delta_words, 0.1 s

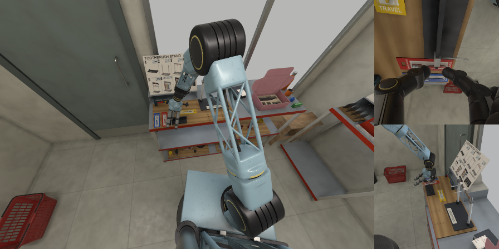R -133 761 619, -37 93 -8, 16 -2 -99, 21, tips 0 -24 176, 30 125 157, 0 21 178, -30 116 164. Base. Camera 843, 0 82 57, 100 0 0

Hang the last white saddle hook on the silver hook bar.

R left 1 down 4 away 1 close 1t500500500i500500500m500500500r500505496 B500500500
